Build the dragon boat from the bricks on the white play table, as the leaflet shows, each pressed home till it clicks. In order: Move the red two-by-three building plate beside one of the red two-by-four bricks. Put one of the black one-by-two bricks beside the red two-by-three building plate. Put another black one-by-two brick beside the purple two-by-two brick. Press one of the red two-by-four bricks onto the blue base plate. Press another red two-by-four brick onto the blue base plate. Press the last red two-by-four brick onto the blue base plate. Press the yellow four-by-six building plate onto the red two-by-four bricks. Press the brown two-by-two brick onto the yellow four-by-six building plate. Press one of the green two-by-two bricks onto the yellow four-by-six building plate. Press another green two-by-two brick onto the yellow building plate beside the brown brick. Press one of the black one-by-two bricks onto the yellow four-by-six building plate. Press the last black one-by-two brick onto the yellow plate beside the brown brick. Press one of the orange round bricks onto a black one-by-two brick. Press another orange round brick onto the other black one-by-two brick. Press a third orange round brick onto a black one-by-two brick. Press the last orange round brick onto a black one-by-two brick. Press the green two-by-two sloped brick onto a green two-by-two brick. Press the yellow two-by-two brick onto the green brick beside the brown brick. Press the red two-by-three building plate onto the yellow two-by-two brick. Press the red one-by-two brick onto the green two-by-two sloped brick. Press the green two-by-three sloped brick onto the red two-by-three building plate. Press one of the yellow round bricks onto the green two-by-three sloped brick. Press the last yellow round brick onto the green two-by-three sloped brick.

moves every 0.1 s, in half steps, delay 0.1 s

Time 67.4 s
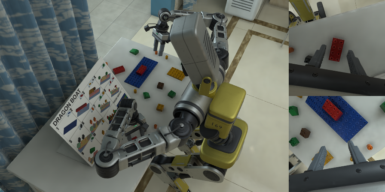C552 R516795557487594469457523587053e595755574 L490808426515596477416500445053e466746369

R485488490514496494500e469474504 Le500498500
R485486494514496494500e470472502 Le500496500
R488486498515498492500e470472500
R491486500515500492500e478472500
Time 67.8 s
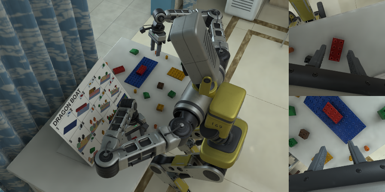C552 R512792555493598479456516588053e588749575 L490808426515596477416500445053e466746369

R493486501514500494500e479470498
R494486503513500496500e481472497
R495486504513500496500e486474497
R497486505513500498500e488474496
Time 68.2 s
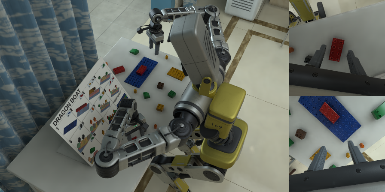C552 R511789556497599490456508590053e583743575 L490808426515596477416500445053e466746369

R497488505511500497500e490480497
R498490504508500497500e490484497
R500492504506502497500e495486497
R500494504505502498500e495488497
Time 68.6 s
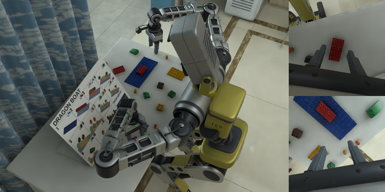C552 R510786557500600498457502590053e581738574 L490808426515596477416500445053e466746369

R499496502504500500500
hold
R500500500
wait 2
R476510494
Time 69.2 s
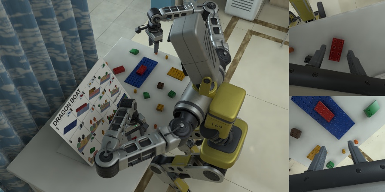C552 R510786557500600500457500590053e581737574 L490808426515596477416500445053e466746369

R448520487
R424528481501500498500
R412534479
R402540476
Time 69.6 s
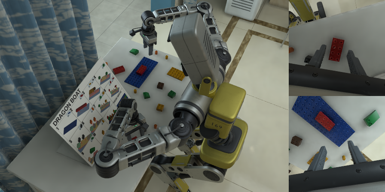C552 R501789555500600500457500590053e570737572 L490808426515596477416500445053e466746369

R398542474
R397542473
R400542475
R412540479
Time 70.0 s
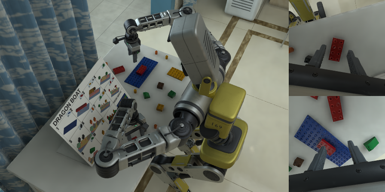C552 R479798549501600500457500590053e549740565 L490808426515596477416500445053e466746369

R428538483
R448536487
R468532492
R486520497
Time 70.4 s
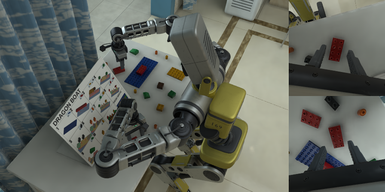C552 R463807545501600500457500590053e534745555 L490808426515596477416500445053e466746369

R496506500500500500500
hold
hold
R500516500499502502500
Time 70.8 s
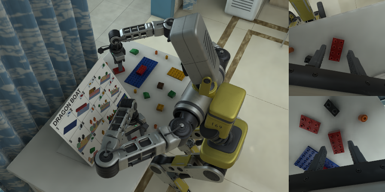C552 R461809545501600500457500590053e532746553 L490808426515596477416500445053e466746369

R500530500
R502534501e500508500
R500526500
R500516500
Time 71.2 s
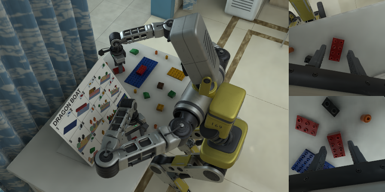C552 R461815545500600500458500591053e532749553 L490808426515596477416500445053e466746369

R500510500
hold
hold
hold
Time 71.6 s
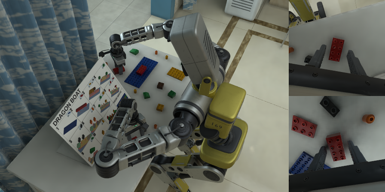C552 R461817545500600500458500591053e532749553 L490808426515596477416500445053e466746369

R500500500500500500460
R500500500500500500460
R500500500500500500460
R500500500500500500490
R504486502500498500490
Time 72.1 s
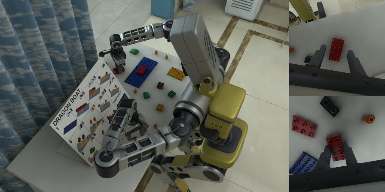C552 R461817545500600500458500591031e532749553 L490808426515596477416500445053e466746369

R510460503500496500490
R531442509500488500500
R561440518500474500500
R587448527500464500500
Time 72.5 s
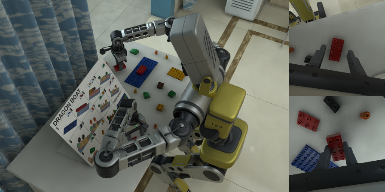C552 R466808546500600500451500587030e539743559 L490808426515596477416500445053e466746369

R603458531500458500500
R610474532501454498500
R611494533499452497500
R600520529499458497500
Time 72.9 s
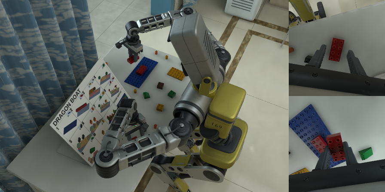C552 R488800553499600501426499567030e562741571 L490808426515596477416500445053e466746369

R577544522501468498500
R547556513501480498500
R523554508498490499500
R507538504
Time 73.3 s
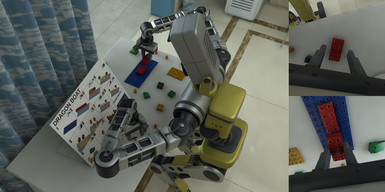C552 R503809557500600500414499550030e573746574 L490808426515596477416500445053e466746369

R502518501
hold
hold
hold
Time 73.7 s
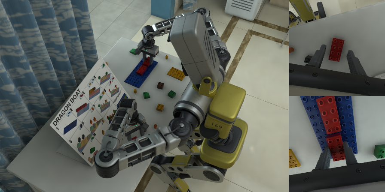C552 R503813558500600500413500550030e573746574 L490808426515596477416500445053e466746369

R495500497
R491502495
R493506496
R496506498
R498504499
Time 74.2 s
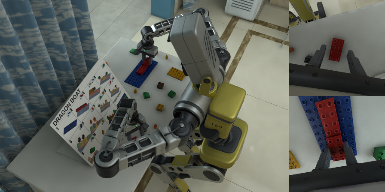C552 R502814557500600500413500550030e571747574 L490808426515596477416500445053e466746369

hold
R502502501
L500502500
R499502502 L500516500
R497504501 L500530500
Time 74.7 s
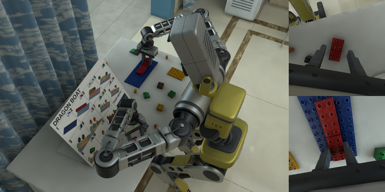C552 R502814557499600500413500550030e571747574 L490809426515596477416500445053e465747369

R500514500 L500532500
R501524498e492498498 L500526500
R501530498e494504499 L500518500
R501528498499498497500 L499510502
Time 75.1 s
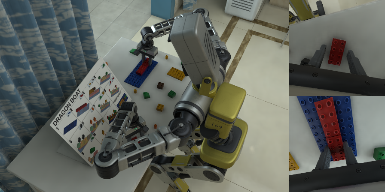C552 R502815557499600500413499550030e571746574 L490815426515596477416500445053e465749369

R503516499 L499504502
R503504499
R503502499
hold
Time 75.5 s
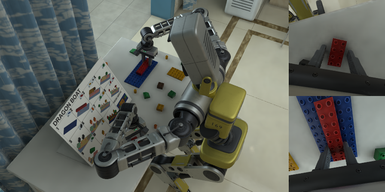C552 R502815557500600500413500550030e571747574 L490816426515596477416500445053e465749369

hold
hold
R500502500500500500540 L500500500500500500460
R500502500500500500540 L500500500500500500460
R500502500500500500540 L500500500500500500460
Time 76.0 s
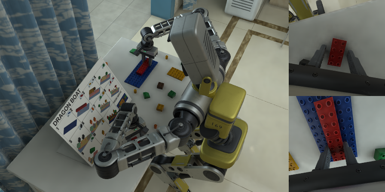C552 R502815557500600500413500549051e571747574 L490816426515596477416500445030e465749369

R500500500500500500519 L500500500500500500490
L500500500500500500490
L500500500500500500490
R501488498 L502488505500498500500
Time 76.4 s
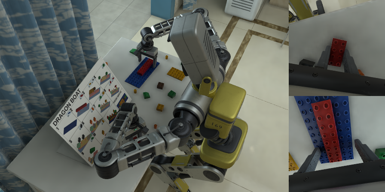C552 R502815557500600500413500550085e571747574 L490816426515596477416500445030e465749369

R503468499500496500500 L503466515499492502500
R512456495500486500500 L511454540502478505500
R528460490499470497500 L519458573503460508500e475470566
R541468483497458496500 L524468598504446509500e472470589
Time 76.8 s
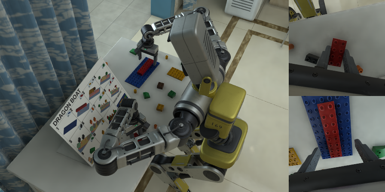C552 R504808556500600500410500543085e574744574 L491809432515597480424498435030e462745377

R549478480497450496500 L525478612506436510500e476474598
R552484478497446496500 L524484618507432508500
R553490476496446495500 L520488623507430508500
R555494477495444497500e538494500 L514492625508430506500
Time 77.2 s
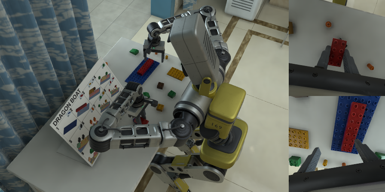C552 R514804551503600499400503506085e582744575 L496804456515598490462496408031e458740400

R555496477495444497500e538500500 L507494625507430504500
R555498477493444496500e537508499 L498496625508428502500
R555502477493444496500e539510498 L489500625509428500500
R552504478495446497500e538506497 L483504624508428497500
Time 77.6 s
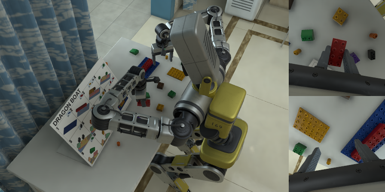C552 R526803546506600496407504464085e591745575 L497803484514599502514500401031e460738420

R550504478495450497500 L477506623507428495500
R544504480492454498500 L470510619508430493500
R541506483492458498500 L466514618508434493500
R536508483494462499500 L465518606508440493500
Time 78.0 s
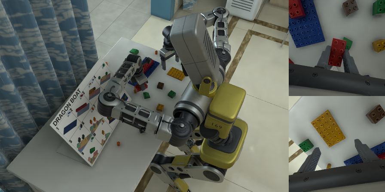C552 R537804542509599494427502432085e599747574 L492804510515598514562502422031e465742435

R532510485496466500500 L466524591506446492500
R526516489496474498500 L472530567505460494500
R518522491496482498500 L482538540505476496500e514518525
R509518496498490499500 L490532520503488499500e507516513
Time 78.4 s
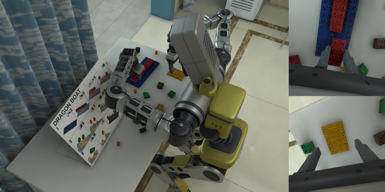C552 R543807539511599493444500417085e603748573 L487809527514596523585500448031e470747444

R504508500 L495516506e503508504
hold
R500500500 L498500499500500500500
hold
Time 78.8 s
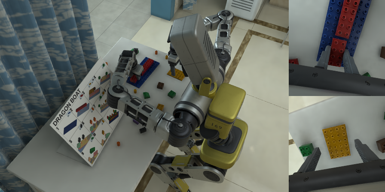C552 R544809539511599493447500415085e603749573 L486812529513596524587500450031e470748445

L502502501500502500500
L506502505500508500500
L508502506501508498500
L505504503
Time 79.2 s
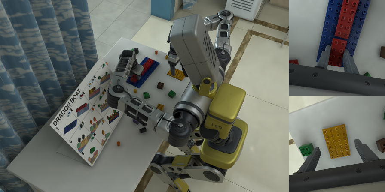C552 R544809539511599493447500415085e603749573 L487813530514596524585500448031e470749446

L502506501
L499504502
hold
L498502499
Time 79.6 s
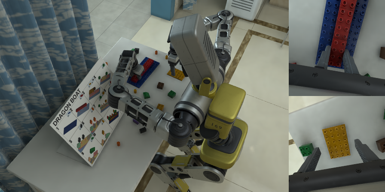C552 R544809539511599493447500415085e603749573 L487813530515596524585500447031e471749446

L499502497
L502502496
R500512500 L503508499
R500530500e497498501 L501516503
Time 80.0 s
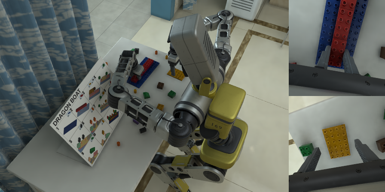C552 R544809539511599493447500415085e603749573 L487813530515596524585500447031e470749446

R502538501 L501524503
R500534500 L503532504
R500526500 L503536504
R499514502
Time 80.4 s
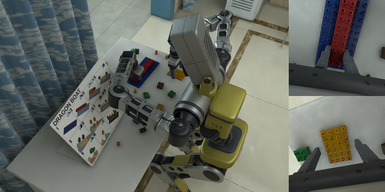C552 R545816538511599493447500415085e602750573 L487814530515596524585500447031e471750446

R498508504 L501524503
L500508500
L500500500
hold
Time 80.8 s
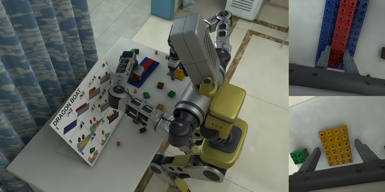C552 R544818539511599493447500415085e602750573 L487814530515596524585500447031e470750446

hold
R500498500500500500460 L500500500497500501522
R500500500500500500460
R500500500500500500460
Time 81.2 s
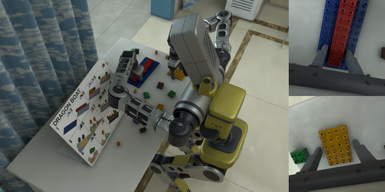C552 R544817539511599493447500415063e602750573 L487814530515596523585500447053e471750446

R500500500500500500490
R496490500500504500490 L501486494500504500500
R486468502502514501490 L500462482501508503500
R470460505502528501500 L502448458498518508500
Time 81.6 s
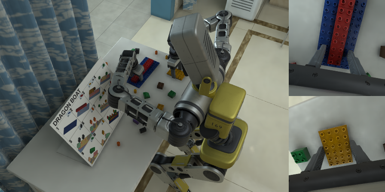C552 R543814539511599493443500418063e602749573 L487811528515596523583500445053e470747445

R453466507504544502500 L505446426493534514500
R439476509504558502500 L507454400488548519500e477446445
R429480511503566504500 L508460385485554519500
R425484510501570503500 L508468385482554518500
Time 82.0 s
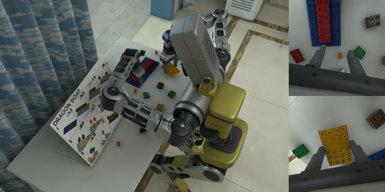C552 R531808541506599492415501448063e593747575 L489800508508599512561505421053e465737433

R425486510501572503500e449482503 L506478397481550515500
R426490511501572503500 L506496420486538511500
R426490511499570502500 L504516445490526506500
R429494511497568501500 L502520470494514503500
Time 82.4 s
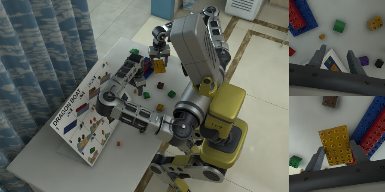C552 R514805543500599490400500499063e581744575 L490799491501600502536501407053e462733424

R435496512497562501500 L502512488496506500500
R444500509498556504500
R449504507496550503500
R459510506497538501500
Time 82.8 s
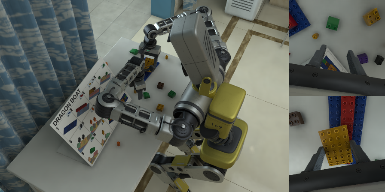C552 R501805545495599488409500541063e572744574 L490800489501600500533499406053e462734424

R471520503497526501500
R485522503500516500500
R495512502
hold
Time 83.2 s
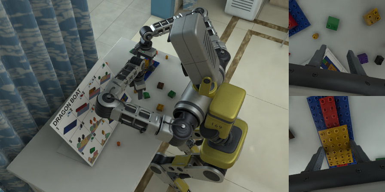C552 R497809546493599489415500553063e569745573 L490800489501600500533499406053e462734424

R500500500
hold
R500502500
R502506501
R502508501
R501506503
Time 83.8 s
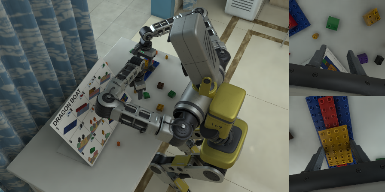C552 R497810546493599489415500553063e569746573 L490800489501600500533499406053e462734424

hold
R498502499
R499502497
R503502499
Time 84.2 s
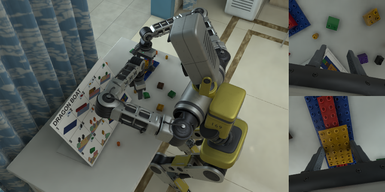C552 R497810546493599489415500553063e569746573 L490800489501600500533499406053e462734424

R503508499e500498500
R500518500e500496500
R500528500e494506499
R500536500
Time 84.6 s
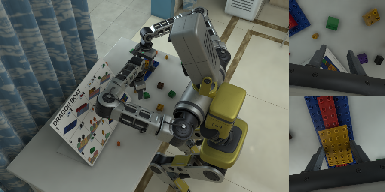C552 R497810546493599489415500553063e569745573 L490800489501600500533500406053e462734424

R500540500
R501538498 L497502501500500500500
R500522500
R500506500
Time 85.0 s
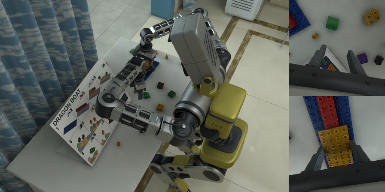C552 R497812546493599489415500553063e569746573 L490800489500600500533500406053e462734424

R502498501 L499500502
R500496500
hold
hold
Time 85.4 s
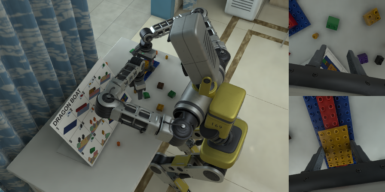C552 R497812546494599489415500553063e569746573 L490800489500600500533500406053e462734424

hold
hold
R500500500500500500514
R500500500500500500510
hold
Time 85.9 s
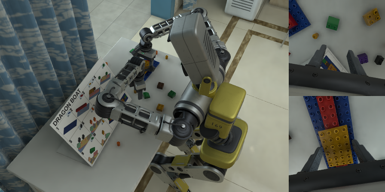C552 R497811546493599489415500553073e569746573 L490800489500600500533500406053e462734424

hold
R500498500
R502490501504500497500
R500480500510500494500
R492480489515500492500
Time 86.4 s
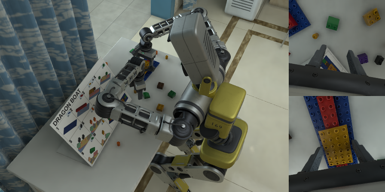C552 R497810546495599491415501553073e567744573 L490800489500600500533500406053e462734424

R486482479516500490500
R490490484510500494500
hold
hold
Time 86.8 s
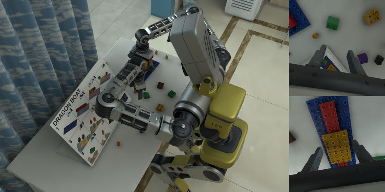C552 R495807543500600500415500553073e561742571 L490800489501600500533500406053e462734424

hold
R498500499500500500460
R498500499500500500460
R500500500500500500460
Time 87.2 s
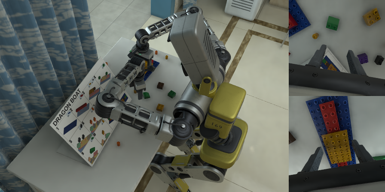C552 R495807543500600500415500553061e561742571 L490800489500600500533500406053e462734424

R500500500500500500467
hold
hold
R500502500
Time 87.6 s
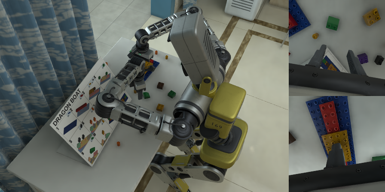C552 R495807543500600500415500553000e561742571 L490800489500600500533500406053e462734424

R500506500
R501512498
R501518498
R500524500
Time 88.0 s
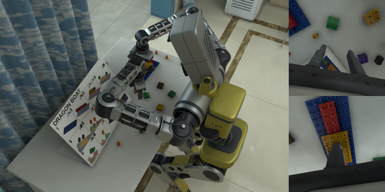C552 R495809542500600500415500553000e561743571 L490800489500600500533500406053e462734424

R500526500
R500536500
R500538500499500497500
hold
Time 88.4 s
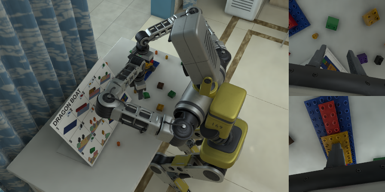C552 R495809542499600501415499553000e561743571 L490800489500600500533500406053e462733424

R500522500
R500504500
R500488500
R500478500e503486499
